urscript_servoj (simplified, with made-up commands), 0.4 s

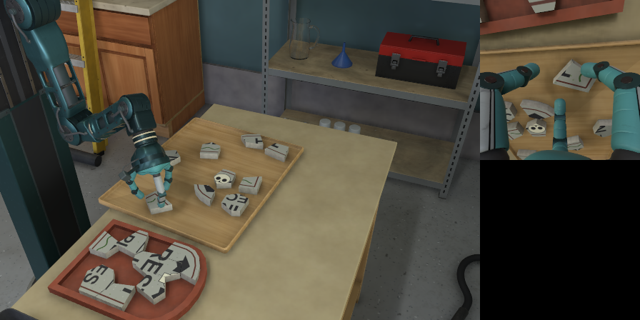R joints 4 3 123 -20 -90 -154, 423 -62 88, 1 0 -100, -80 59 -1, 64, tips 0 -40 153, 35 20 153, -35 20 153. Torso joints 718. Base. Camera 1062 -829 899, -36 72 -59, 90 44 -2
servoj([0.0698, 0.0530, 2.1437, -0.3500, -1.5736, -2.6891])
rq_move(145)
set_thumb([0.000, -0.040, 0.153])
set_index([0.035, 0.020, 0.153])
set_middle([-0.035, 0.020, 0.153])
set_torso([0.718])
set_base([0.000, 0.000, 0.0000])

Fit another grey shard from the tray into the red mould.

servoj([-0.0260, -0.0598, 2.1705, -0.3624, -1.5014, -2.6465])
set_base([0.000, 0.000, -0.0001])
